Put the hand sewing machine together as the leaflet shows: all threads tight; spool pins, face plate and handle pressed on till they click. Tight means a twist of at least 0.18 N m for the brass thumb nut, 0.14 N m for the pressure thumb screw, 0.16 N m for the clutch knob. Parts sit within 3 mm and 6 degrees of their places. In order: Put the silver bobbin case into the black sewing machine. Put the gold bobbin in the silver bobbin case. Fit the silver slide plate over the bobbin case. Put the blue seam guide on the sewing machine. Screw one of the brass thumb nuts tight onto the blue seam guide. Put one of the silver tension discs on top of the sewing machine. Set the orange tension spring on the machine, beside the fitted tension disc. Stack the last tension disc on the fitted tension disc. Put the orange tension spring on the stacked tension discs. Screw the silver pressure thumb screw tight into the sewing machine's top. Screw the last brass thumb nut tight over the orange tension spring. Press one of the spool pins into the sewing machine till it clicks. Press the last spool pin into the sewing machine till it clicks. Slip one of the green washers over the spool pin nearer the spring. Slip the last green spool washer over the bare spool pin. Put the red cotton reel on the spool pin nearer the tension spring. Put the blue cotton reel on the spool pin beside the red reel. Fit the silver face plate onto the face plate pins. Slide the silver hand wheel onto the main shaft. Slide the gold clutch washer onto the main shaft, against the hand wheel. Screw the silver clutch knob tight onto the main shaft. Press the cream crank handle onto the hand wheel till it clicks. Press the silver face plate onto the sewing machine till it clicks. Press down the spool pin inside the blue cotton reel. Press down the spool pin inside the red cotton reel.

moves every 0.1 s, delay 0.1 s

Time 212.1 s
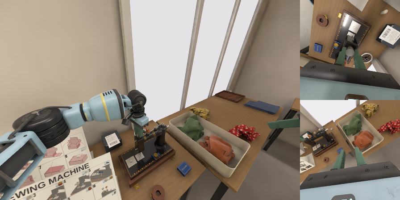C526 R605555314485573566597500522030e648553220 L487605351499600500430499571025e424552308

hold
hold
L500499500500496500500
L500499500500477500500
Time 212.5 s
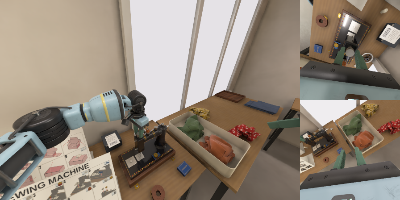C526 R605555314485573566597500522030e648553220 L487605351499600499429499570032e424552308

L500500500500457500500
L500500500500448500500
L500500500500446500500e499497500
L500500500500446500500
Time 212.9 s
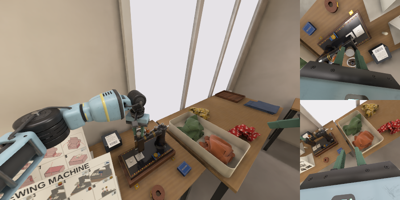C526 R605555314485573566597500522030e648553220 L487605351499600499400499505032e424551308

L500500500500446500500
L500501500500446500500
L500501500500446500500
L501501500500447500500
